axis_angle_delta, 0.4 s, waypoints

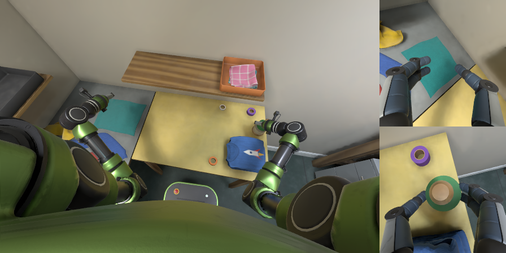R 564 -388 85, 52 -10 -85, -20 -98 -1, 57, tips 0 -37 145, 12 38 147, -12 38 146. L 488 503 270, 59 40 -71, 70 -69 20, 47, tips 0 33 145, 12 -31 146, -12 -32 147. Base. Camera 96 8 869, 45 6 -89, 13 -99 0

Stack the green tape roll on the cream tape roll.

right position: 0.1 0.0 -1.2; rotation: -0.37 -0.24 0.90 0.7; gripper: 4.2; thumb: 0.0 1.6 -0.3; index: 0.0 -1.3 -0.2; middle: 0.0 -1.4 -0.2
left position: 0.0 0.0 0.0; rotation: -0.52 0.19 -0.84 0.6; thumb: 0.0 0.0 0.0; index: 0.0 0.0 0.0; middle: 0.0 0.0 0.0
base: 0.0 0.0 0.1
